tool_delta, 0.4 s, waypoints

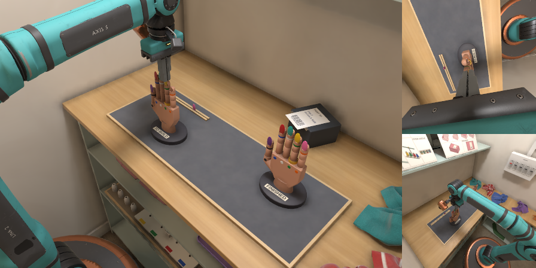R -103 521 847, 0 100 0, -72 0 -69, 1. Camera 1604, 0 66 75, 100 0 0

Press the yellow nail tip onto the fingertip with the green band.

R500501507500500500499
